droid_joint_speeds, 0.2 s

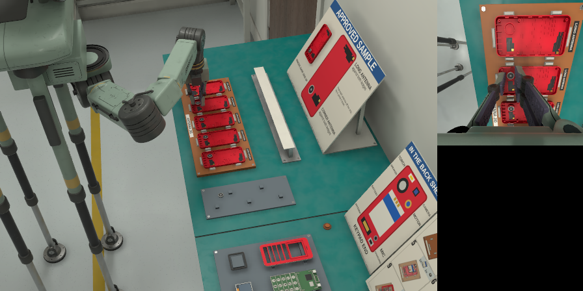R joints 72 106 -74 137 -66 84 -22, 538 26 37, 0 9 -100, 100 -2 0, 18. Torso joints 550. Base. Camera 423 -1399 1203, 9 71 -70, 98 -17 -5

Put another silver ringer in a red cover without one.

[0.41, 0.01, 0.11, -0.04, 0.06, 0.11, 0.07, 0.60, 0.000, 0.000, 0.000, 0.00]
